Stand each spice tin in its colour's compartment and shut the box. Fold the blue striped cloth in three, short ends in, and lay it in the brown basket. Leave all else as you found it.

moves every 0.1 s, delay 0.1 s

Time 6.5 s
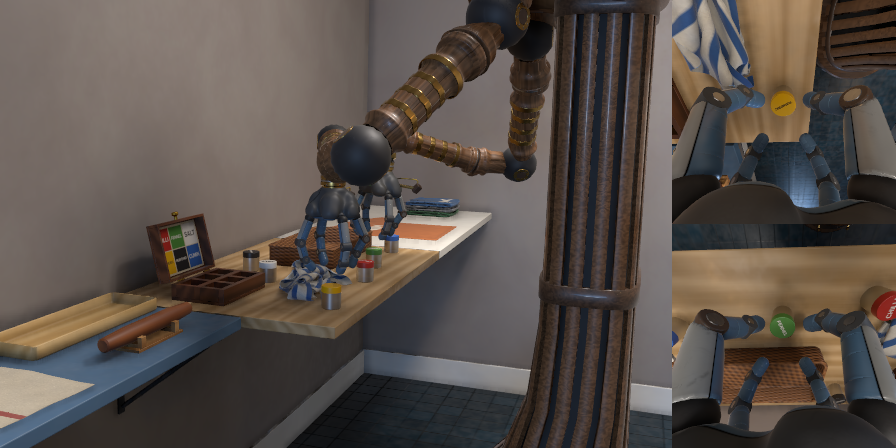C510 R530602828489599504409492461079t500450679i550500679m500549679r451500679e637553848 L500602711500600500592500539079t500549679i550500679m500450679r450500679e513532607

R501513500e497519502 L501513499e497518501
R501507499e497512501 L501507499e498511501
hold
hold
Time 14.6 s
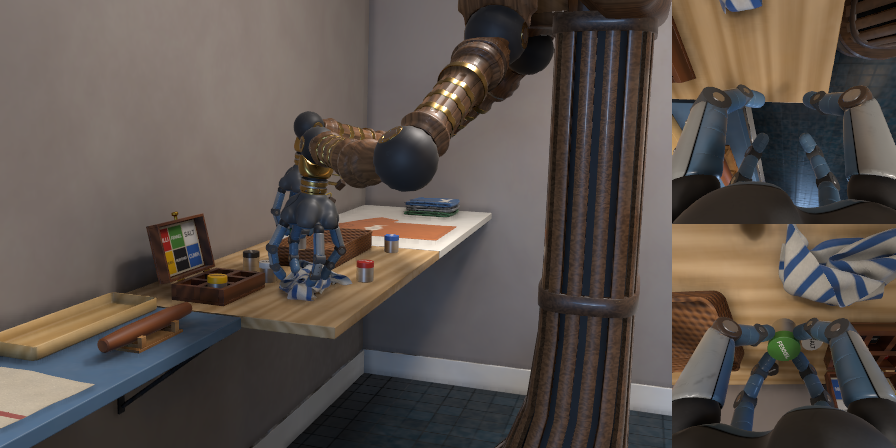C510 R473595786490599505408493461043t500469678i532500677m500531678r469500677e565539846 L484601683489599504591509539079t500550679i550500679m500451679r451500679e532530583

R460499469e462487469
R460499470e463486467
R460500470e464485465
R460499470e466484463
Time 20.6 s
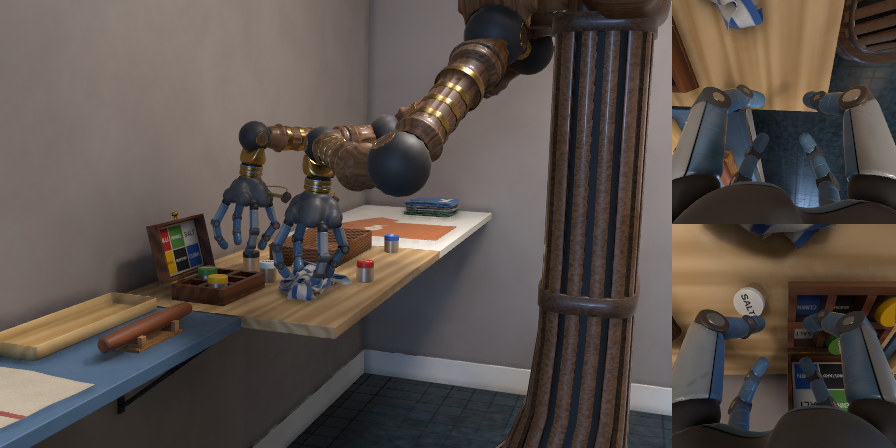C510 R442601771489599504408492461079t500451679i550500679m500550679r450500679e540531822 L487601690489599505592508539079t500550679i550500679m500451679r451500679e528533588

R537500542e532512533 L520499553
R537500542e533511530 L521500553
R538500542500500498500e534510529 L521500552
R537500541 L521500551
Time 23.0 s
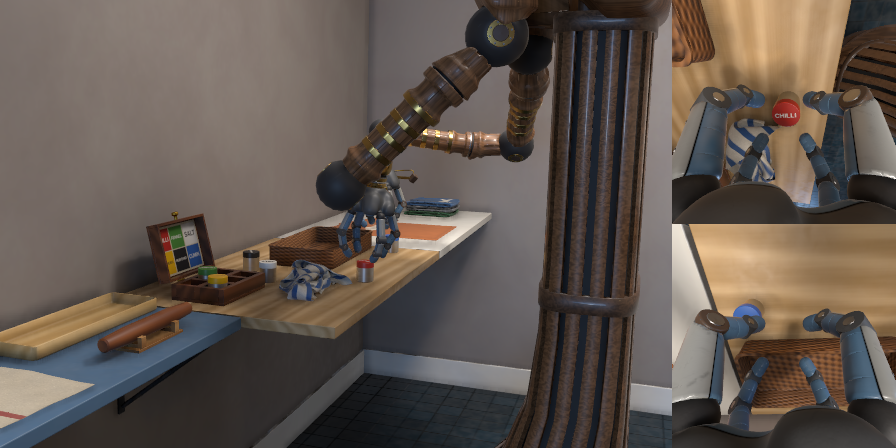C510 R537602878499600500408499460079t500451679i550500679m500550679r450500679e641539868 L522608784489599504591509539079t500550679i550500679m500451679r451500679e505552680

R521513522
R512512512
R505506504
hold
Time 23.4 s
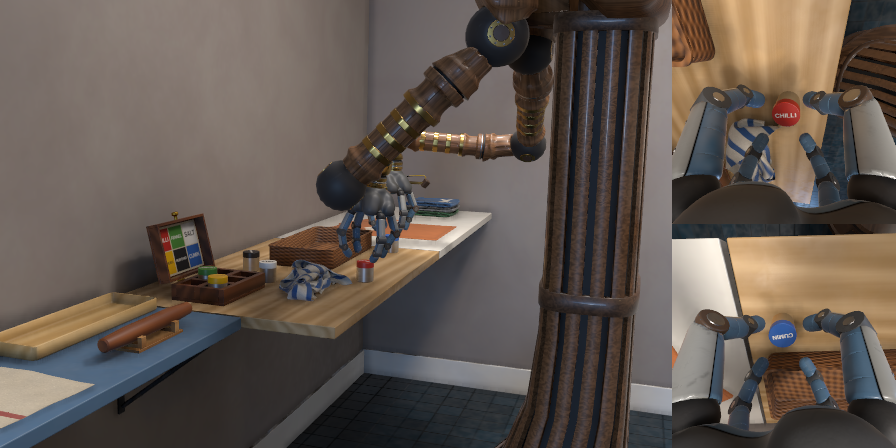C510 R546608889499600500408499460079t500451679i550500679m500550679r450500679e649538867 L522608784489599504591509539079t500550679i550500679m500451679r451500679e505552680

hold
hold
hold
R501499498
R500499496
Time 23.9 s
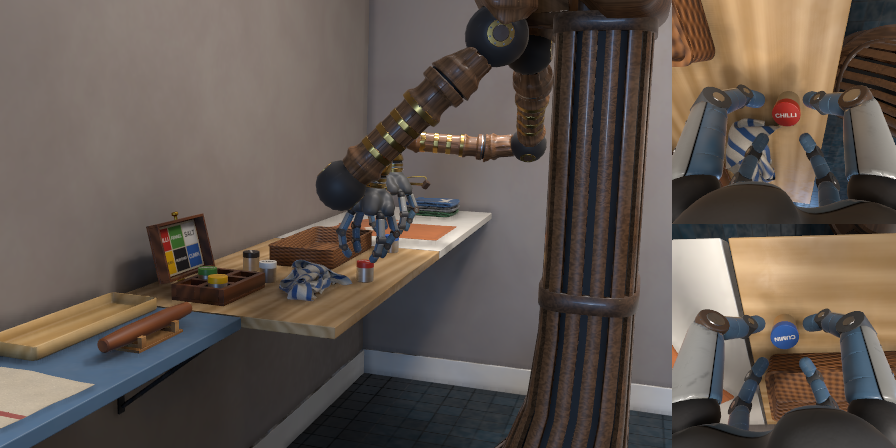C510 R546608889499600500408499461079t500451679i550500679m500550679r450500679e649538866 L522608784489599504591509539079t500550679i550500679m500451679r451500679e505552680

hold
hold
hold
L500507499t500494500i496500501m500506500r505500500
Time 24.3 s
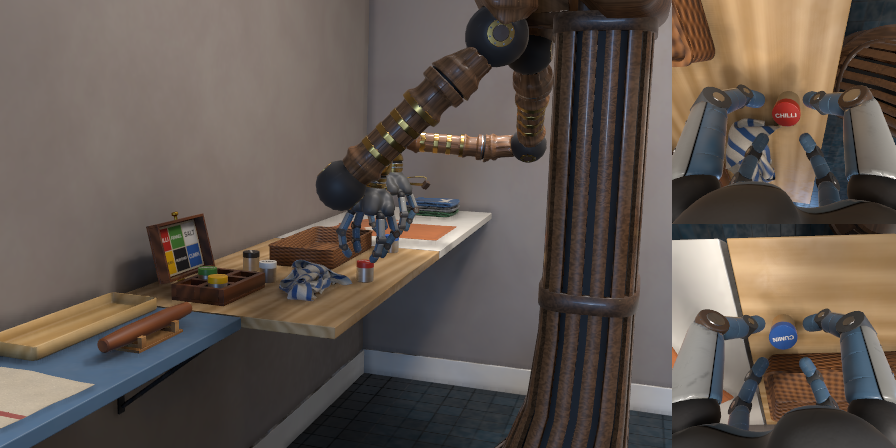C510 R546608889499600500408499461079t500451679i550500679m500550679r450500679e649539866 L522608784489599504591509539079t500550679i550500679m500451679r451500679e505552680

L500515499t500489500i490500501m500511500r511500500
L501517499t500487500i488500500m500513500r513500500
L501513498t500487500i486500500m500513500r513500500
L501508498t500489499i486500499m500512499r513500499
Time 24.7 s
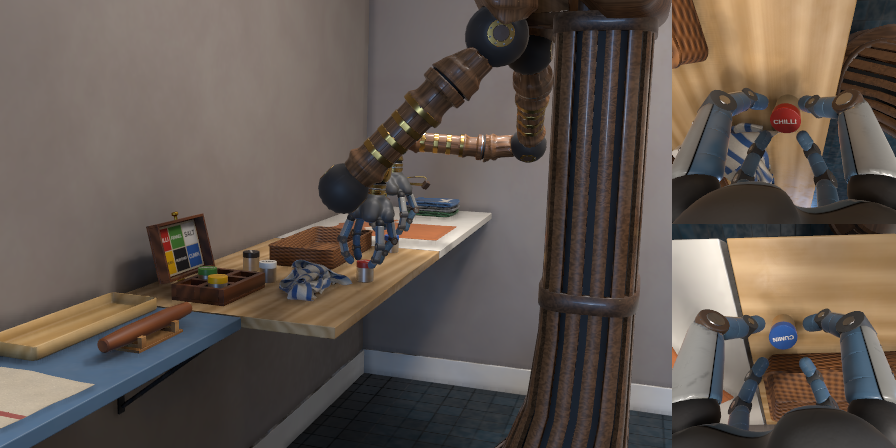C510 R546608889499600500408499461079t500451679i550500679m500550679r450500679e649539866 L522614784489599504591509539060t500539679i542500680m500460679r460500679e506554680

L501502499t500497499i495500498m500505498r505500498
Lt500495497i492500496m500509496r508500496
Lt500492496i490500495m500513494r512500495
Lm500512495
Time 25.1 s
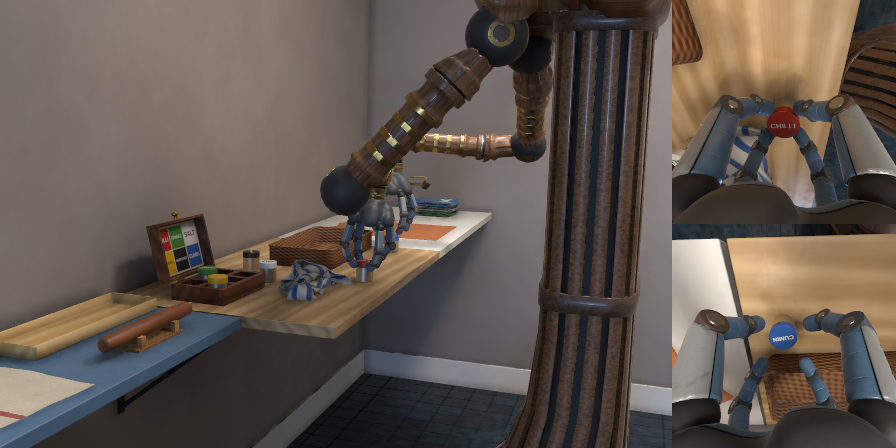C510 R546608889499600500408499461079t500451679i550500679m500550679r450500679e649539866 L522616784489599504591509539044t500532678i532500678m500468678r468500678e507555679

Lr510500496
Lm499511496
L500497499e496497502
L500485499e493494503
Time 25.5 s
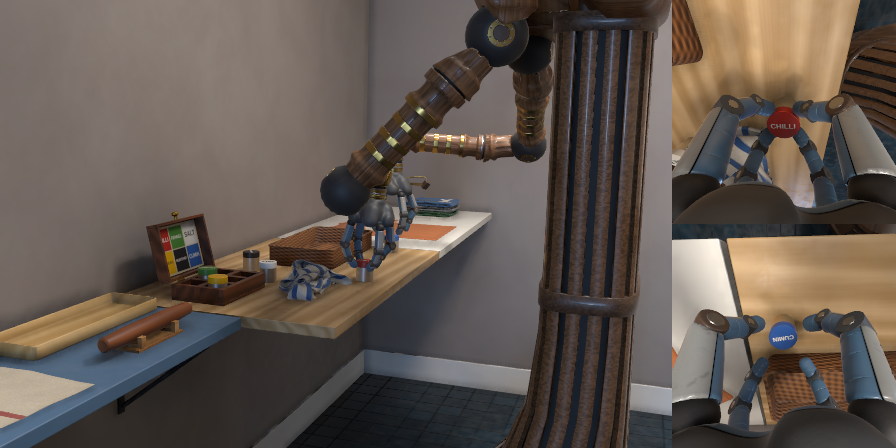C510 R546608889499600500408499461079t500451679i550500679m500550679r450500679e649539866 L522616784489599504591509539043t500531678i531500678m501469678r469500678e507555679

L500471498e492491505
L496459496e489488505
L489455493e478477502
L475466486e471470491
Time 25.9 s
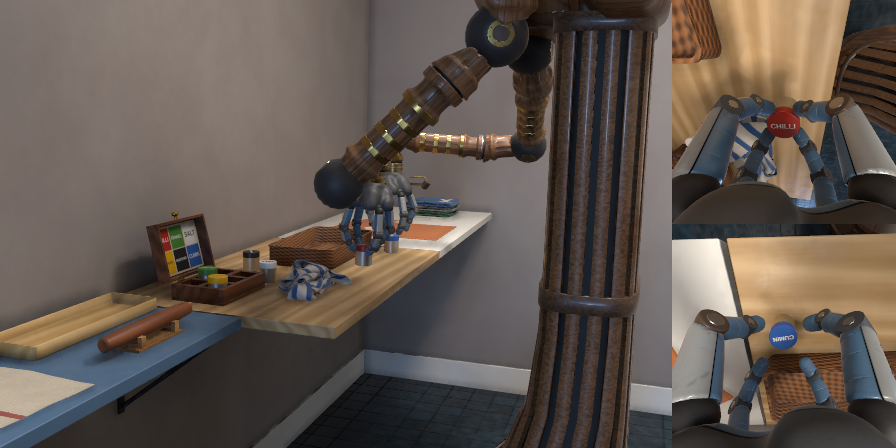C510 R546608889499600500408499461079t500451679i550500679m500550679r450500679e649539866 L520602783489599505592509539043t500531678i531500678m500469679r469500678e503551680

L460482479e477476478
L453493475e486486470
L452497474e490490469
Re497496503 L452499474e492490471
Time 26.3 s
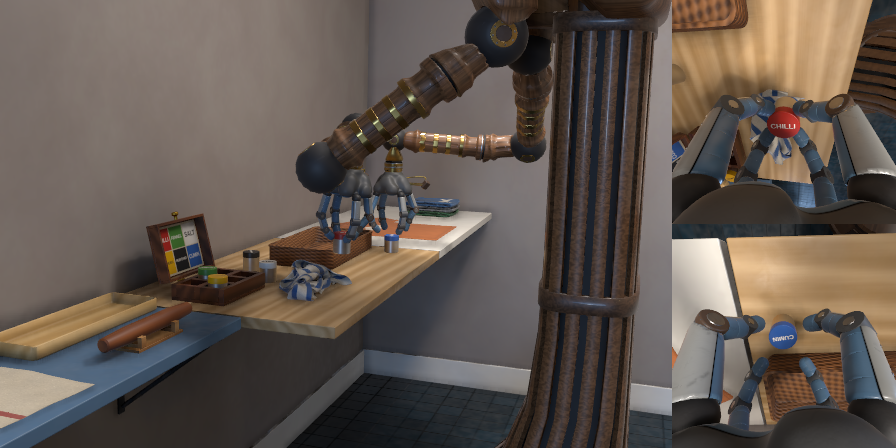C510 R546608888499600500408499461079t500451679i550500679m500550679r450500679e649539866 L503595774489599505592509539043t500531678i531500678m500469679r469500678e494542671

L452499475e493490473
L452499475e494489475
L453499475e494489476
L452499474e495489478
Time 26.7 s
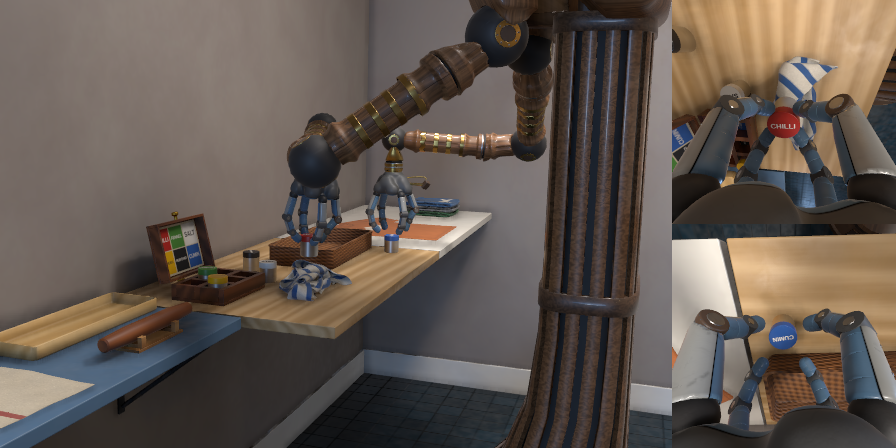C510 R546608889499600500408499461079t500451679i550500679m500550679r450500679e649538867 L482595764489599505592508539043t500531678i531500678m500469679r469500678e491538658

L452499474t500492497i492500497m498511495r511501495e496490480
L453499475e496489483
L453499475e495488485
L453499474e495489487
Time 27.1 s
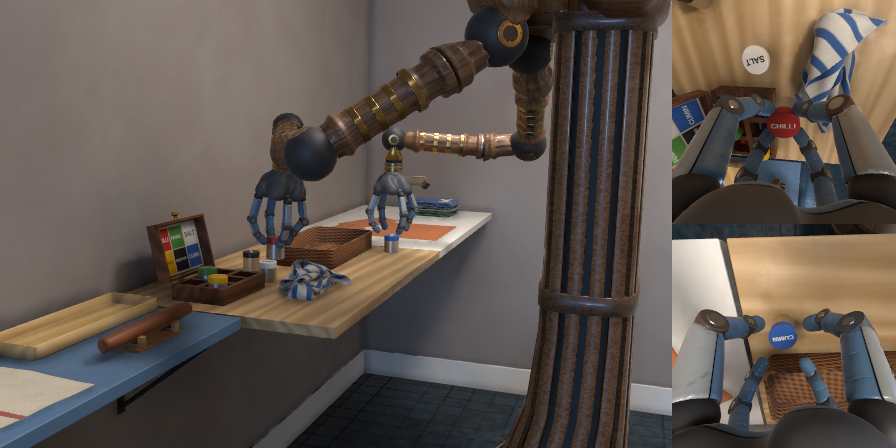C510 R546608888499600500408499461079t500451679i550500679m500550679r450500679e649538867 L460595753489599504592508539042t500531678i531500678m500469678r469501678e489533649

L452499475e495489490
L452498475e496491493
L453499475e499496496
L453499474e498495498
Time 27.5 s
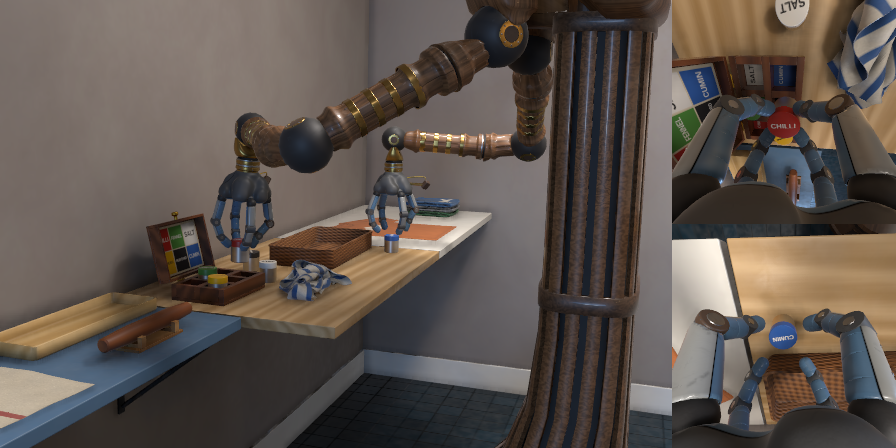C510 R546608889499600500408499461079t500451679i550500679m500550679r450500679e649538867 L439595742489599504592508539042t500531678i531500678m500469678r469501678e488528643

L454500475e495490500
L457505477e494491503
L463512480e496495506
L477518487e499501507
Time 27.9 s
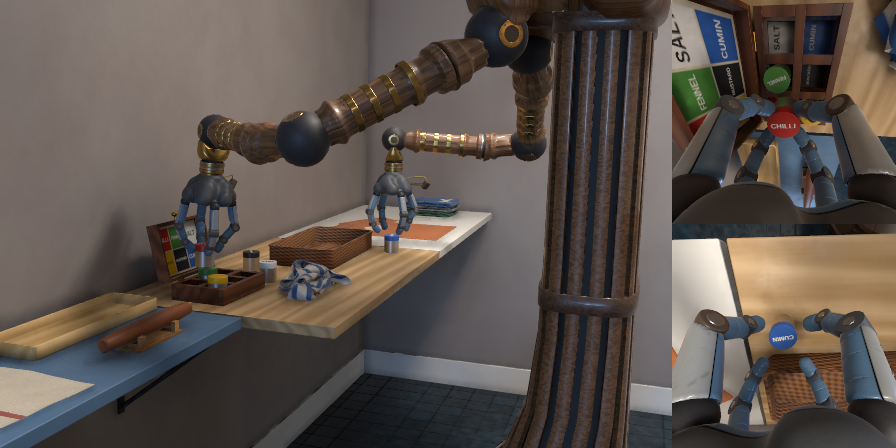C510 R546608888499600500408499461079t500451679i550500679m500550679r450500679e649538867 L419597732490599504592508539042t500531678i531500678m500469678r469501678e486525643

L491519494e501505506
L499513498
hold
hold
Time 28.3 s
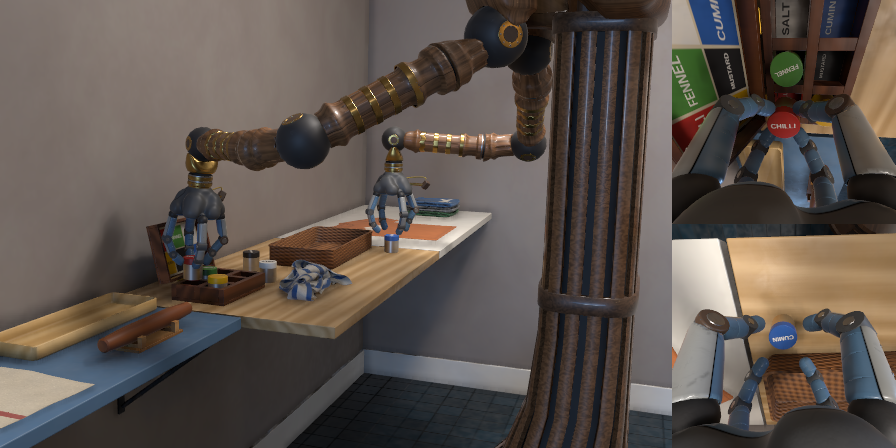C510 R546608889499600500408499461079t500451679i550500679m500550679r450500679e649538867 L414604730489599504592508539042t500531678i531500678m500469678r469501678e486526644

hold
L501506499
L501512499
L501515499
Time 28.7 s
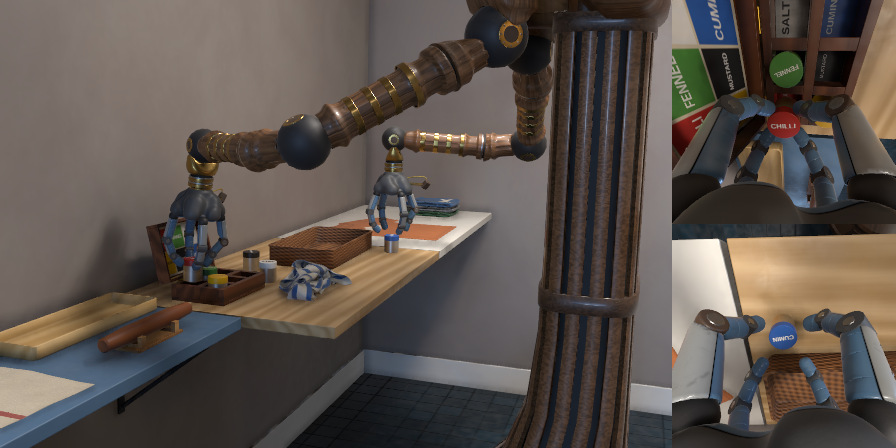C510 R546608889499600500408499461079t500451679i550500679m500550679r450500679e649538867 L415606730489599504592509539042t500531678i531500678m500469678r469501678e486527644

L500515498
L501514498i493501497r511500495
L501512499
L501507499
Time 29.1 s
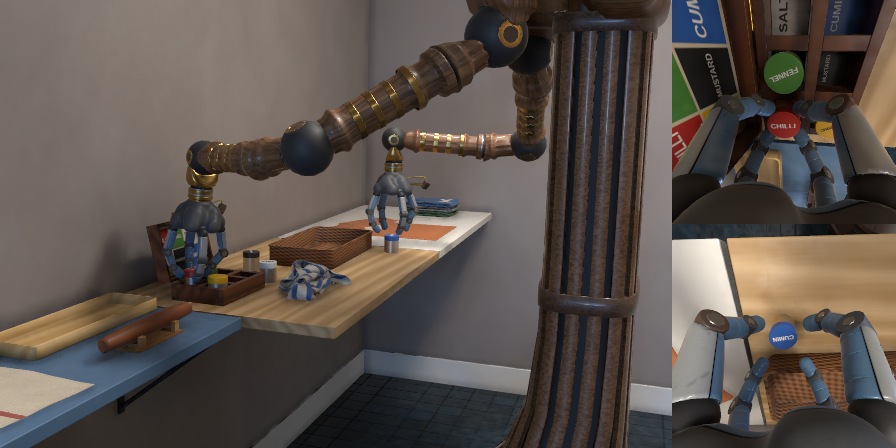C510 R546608889499600500408499461079t500451679i550500679m500550679r450500679e649538867 L414613730489599504591508540042t500531678i531500678m500469678r469501678e488530646

hold
hold
R501507499t500505500i494500500m500495500r505500500 Lt500496498i496500499m499505498r505500498
R501514499500500499500t500511500i488500500m500489500r511500500 Lt500501500i499500500m500501500r501500500
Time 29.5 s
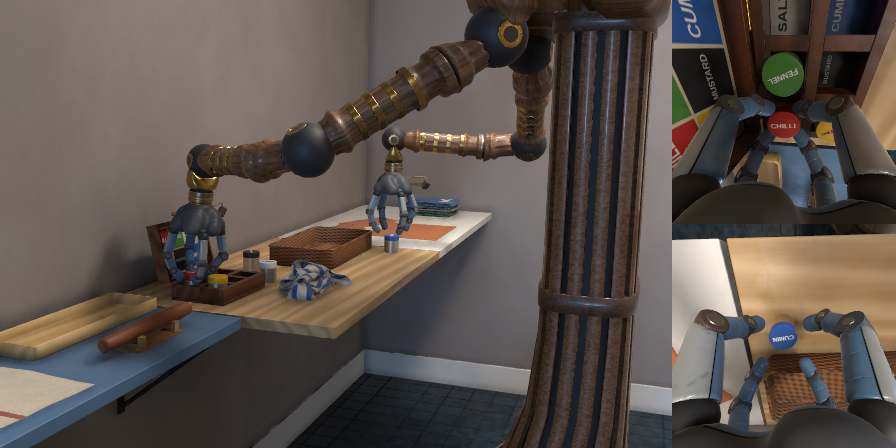C510 R546608889499600500408499461079t500451679i549500679m500549679r451500679e649538867 L414614730489599504591509539042t500531678i531501678m500469678r469501678e488531646

R501516499t500512500i487500500m500488500r512500500 Li501500500m500499500r499500500
R500514499t500512500i487500500m500488500r512500500 Lt500502500i502500500m500499500r499500500
R501508498t500512500i488500500m500488500r512500500 Lt500502500i502500499m500498499r498500499
R501501498t500502499i496500498m500496499r504500499 L501497499t500503500i503500499m500498499r497500499
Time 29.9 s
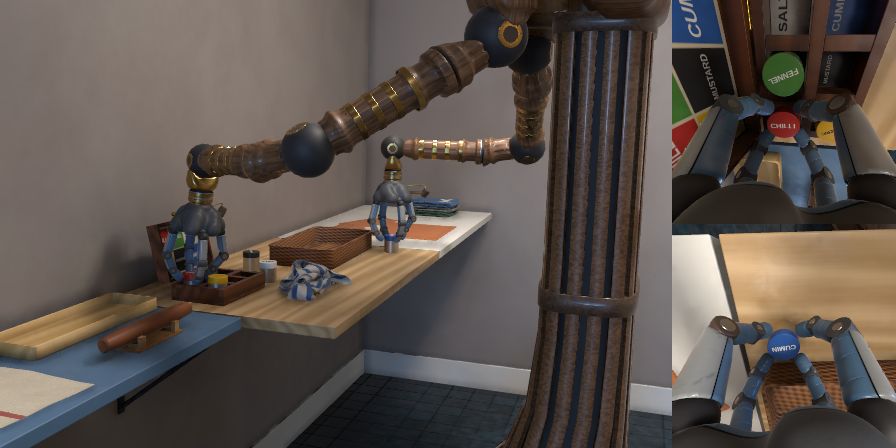C510 R546615889500600500408500461050t500466679i534500679m500536679r464500679e648540866 L414614730489599504591509539046t500532678i533500678m500467679r467500679e488531646

Rt500504498i492500497m500493497r507500497 L501485499t500511500i509500500m500491500r491500500e496492499
Rt500506496i489500494m500489494r511500494 L502473495t500516501i514500501m500486501r486500501e494488494
Rt500507497 L505471480t500513500i513500501m500487500r487500500e500491480
Rm500490496r510500496 L510477464r492500500e507497467
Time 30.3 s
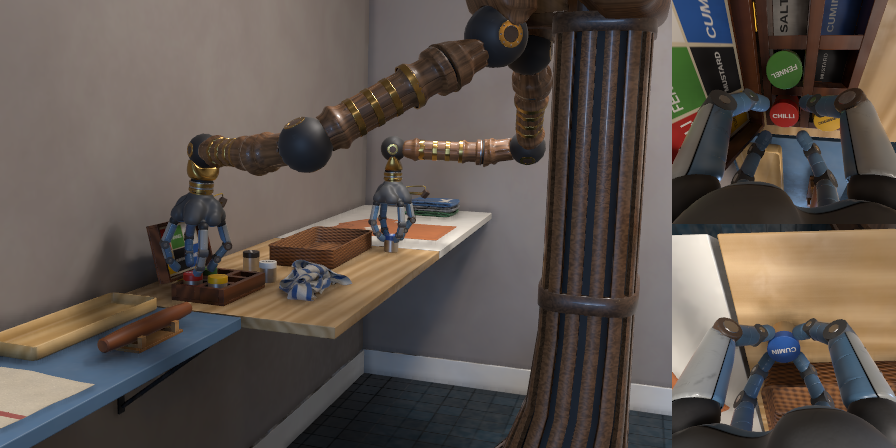C510 R546616889500600500408500461043t500469678i530500678m500532678r468500678e648541865 L415606729488599504592509539070t500546679i544500678m500456679r456500679e487528644

L513486453t500502500m500496500e513501460
R501495499 L514494448e518504460
R500484499 L514498448e521505462
R500471499 L513500451e520504465
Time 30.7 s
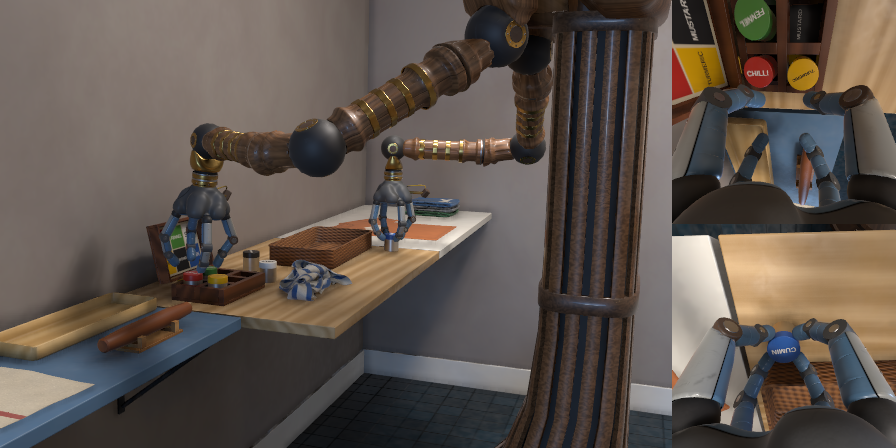C510 R546614889500600500408500461043t500469678i530500678m500532678r468500678e648540865 L420601709488599505591509539079t500550679i549500679m500451679r451500678e493529626

R497459495 L511501461e516503474
R492455488500500500500 L508500473e510501484
R482467476 L504500486
R473483464 L501500495
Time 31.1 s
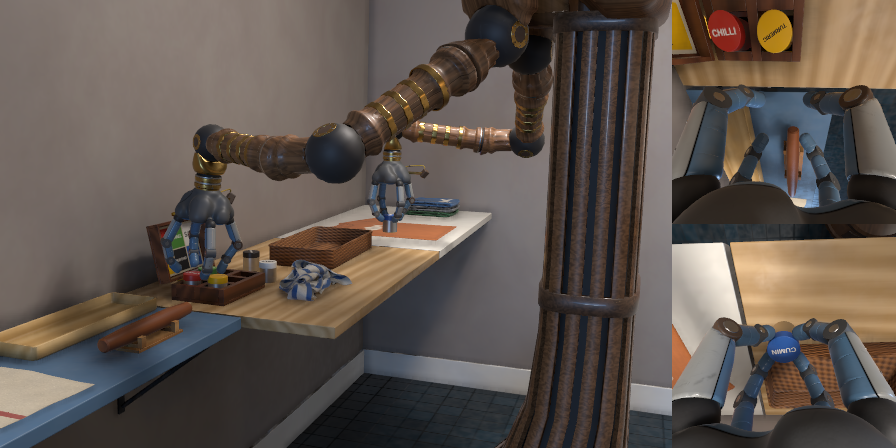C510 R544597885500600501408500461043t500469678i530500678m500532678r468500678e648535869 L424601694488599505591509539080t500550679i549500679m500451679r451500678e502530613

R467494457
R466498456e464506501
R467499455e463505500
R468498456e462497504
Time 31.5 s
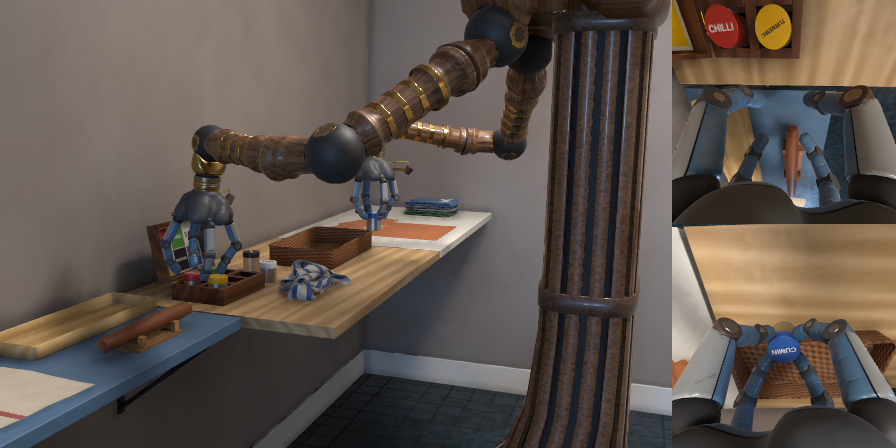C510 R529595867500600501408501461043t500469678i530500678m500532678r468500678e635538870 L424601694489599504591509539080t500550679i549500679m500451679r451500678e502530612

R468499456e460490507
R468499457e459494502
R468500456e457503494
R468499456e457505491
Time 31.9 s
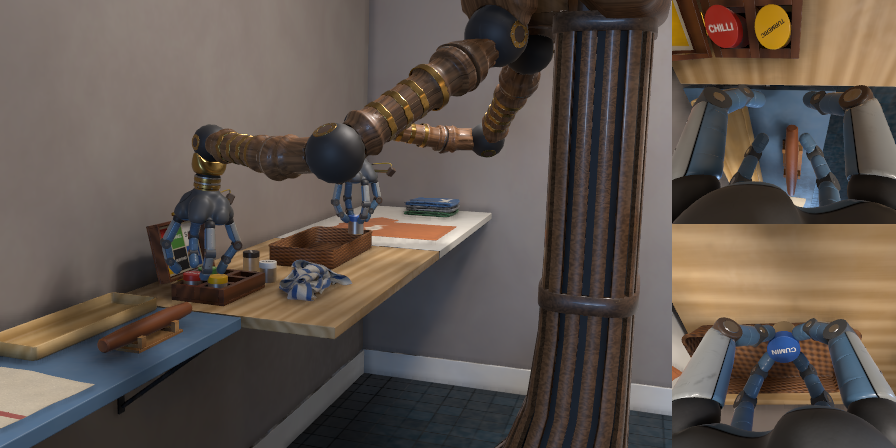C510 R515595848501600501408501461043t500469678i530500678m500532678r468500678e618536871 L424601694489599504591509539080t500550679i549500679m500451679r451500678e502530612

R468499456e456504489
R468499457e456503487
R468499457e456503484
R468499457e456501482
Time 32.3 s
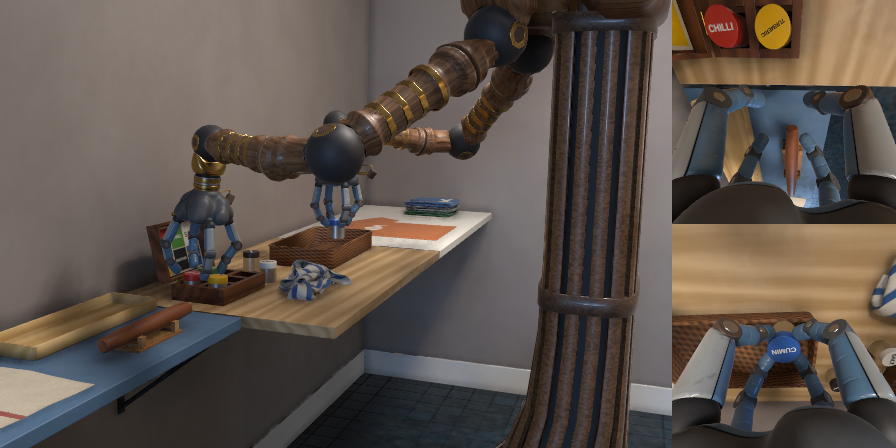C510 R500595829501600500408501461043t500469678i530500678m500532678r468500678e599537867 L424601694489599504591509539080t500550679i549500679m500451679r451500678e502530612

R468499457e456499481
R468499457e456498479
R468499457e457498477
R468499457e457496475
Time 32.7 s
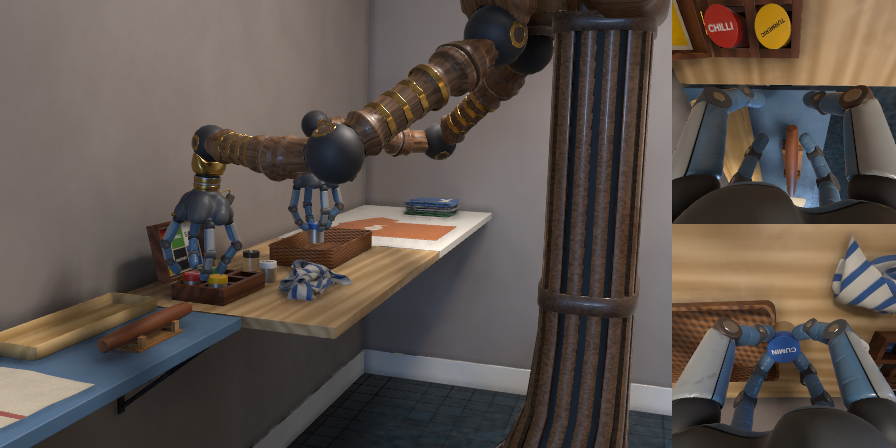C510 R485595810501600500408501461043t500469678i530500678m500532678r468500678e579537858 L424601693489599504591509539080t500550679i549500679m500451679r451500678e502530612

R468499457e458494474
R468498457e459492472
R468499457e461492469
R468499458e462491467
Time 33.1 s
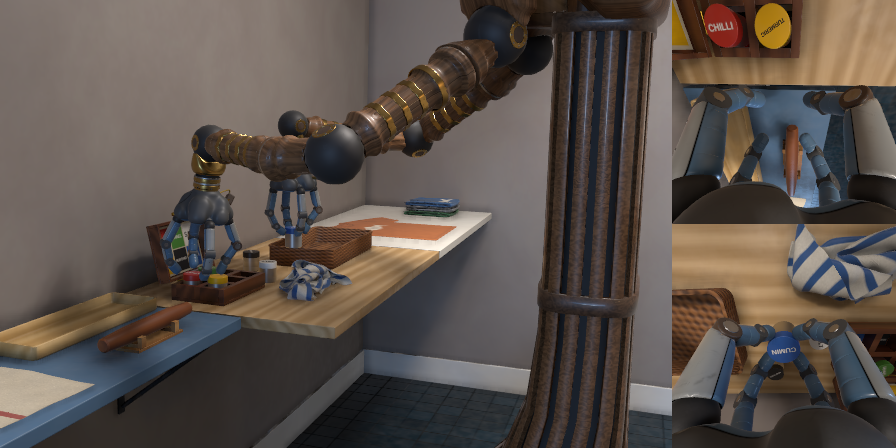C510 R470595790501600500408501461043t500469678i530500678m500532678r468500678e561534847 L424601693489599504591509539080t500550679i549500679m500451679r451500678e502530612

R468499458e463489466
R468498459e464488463
R468498458e467487461
R468499459e468486459
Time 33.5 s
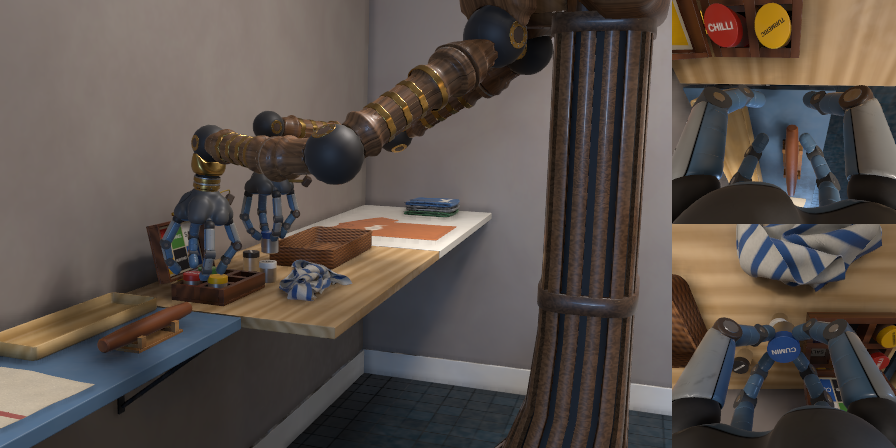C510 R456595771501600500408502461043t500469678i530500678m500532678r468500678e544530831 L424601693489599504591509539080t500550679i549500679m500451679r451500678e502530612

R471505462e472488458
R474512467
R484517480
R495519493e499508482
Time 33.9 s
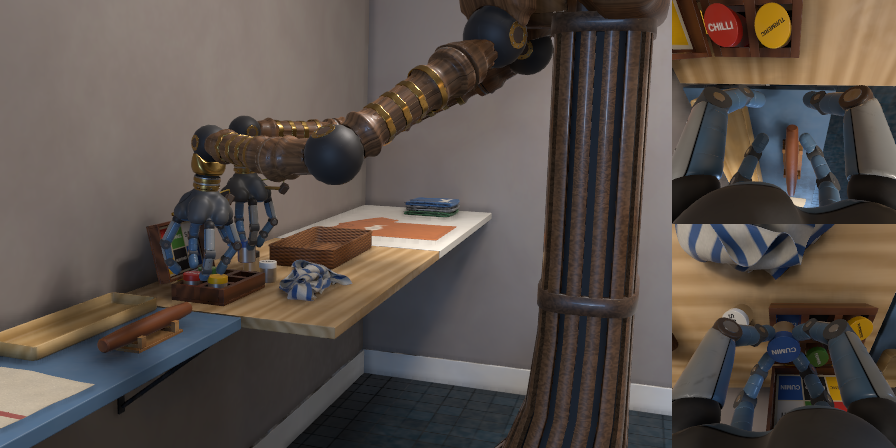C510 R443599755502600501408502461043t500469678i530500678m500532678r468500678e532525813 L424601693489599505591509539080t500550679i549500679m500451679r451500678e502530612

R500512501
R502504502i490501496m500491497r510501496
R501499502
hold
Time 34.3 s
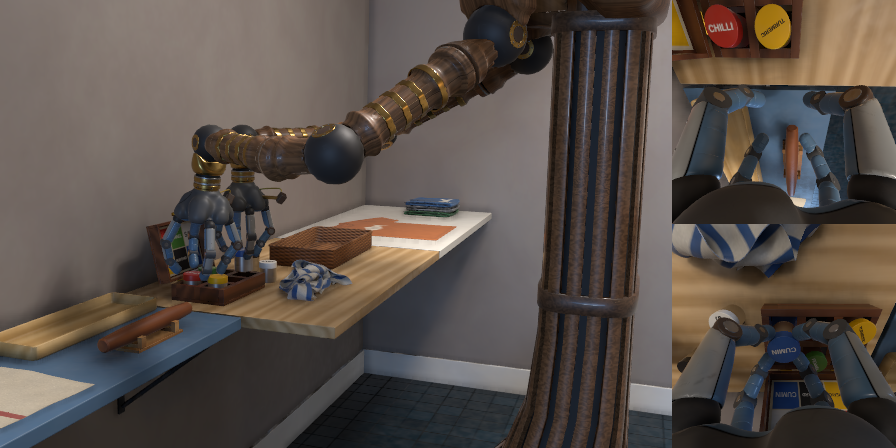C510 R442604754500600500408501461043t500469678i530500678m500532678r468500678e532527809 L424601694489599504592509539080t500550679i549500679m500451679r451500678e502530612

hold
hold
R502499502
L502498501
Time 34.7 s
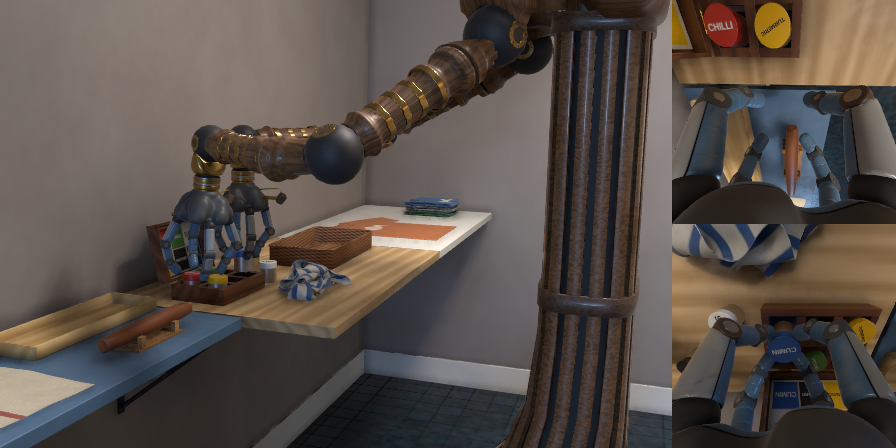C510 R442604754500600500408500461043t500469678i530500678m500532678r468500678e532527809 L424601693489599505591508539080t500550679i549500679m500451679r451500678e502530612

R502499502
hold
hold
hold
R502505500
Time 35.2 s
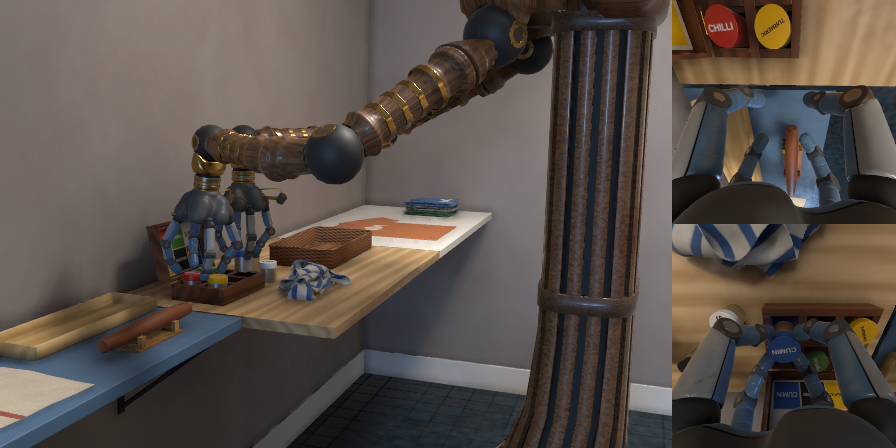C510 R442604755500600500408500461043t500469678i530500678m500532678r468500678e532527809 L424601693489599505591509539080t500550679i549500679m500451679r451500678e502530612

R503511500
R503515500
R501515501
R501514501
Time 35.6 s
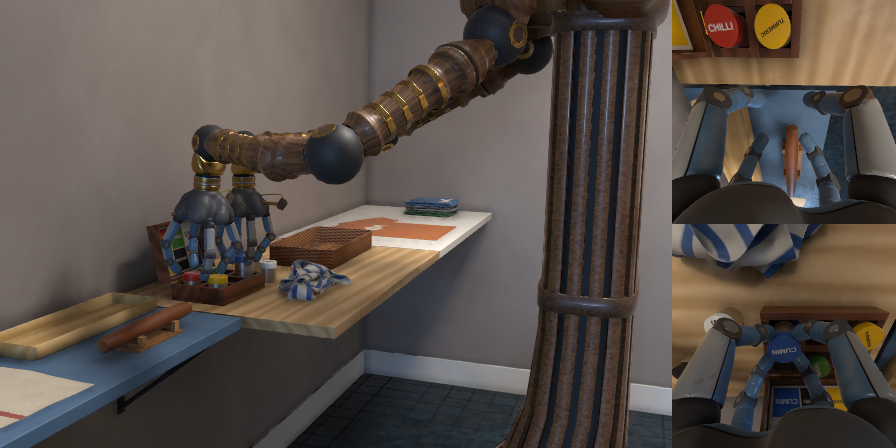C510 R443608754500600500408500461043t500469678i530500678m500532678r468500678e533529808 L424601693489599505591509539080t500550679i549500679m500451679r451500678e502530612

R502511500
R502506500
hold
hold
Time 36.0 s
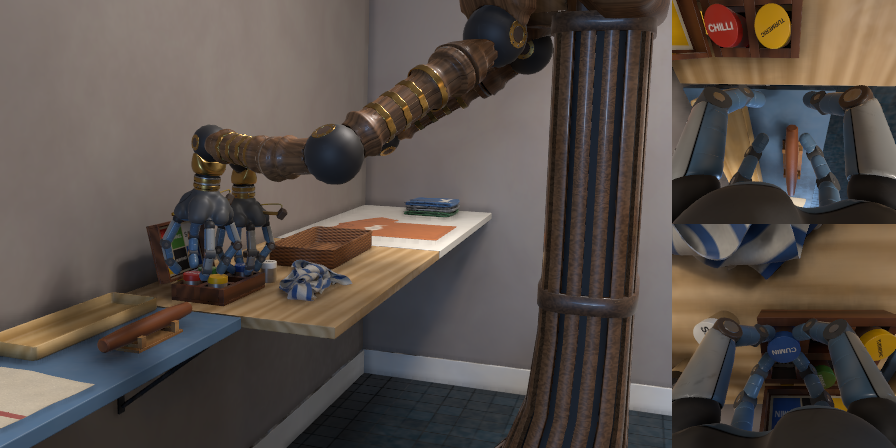C510 R443614755500600500408500461043t500469678i530500678m500532678r468500678e533531806 L424601693489599505591509539080t500550679i549500679m500451679r451500678e502530612

R502499501t500504498i492501497m499493497r507501497
Rt500501499i497500499m500498499r502500499
Rt500499500i501500500m500501500r499500500 L501499501
Rt500499500i501500500m500501500r499500500
Rt500498500i502500500m500502500r499500500
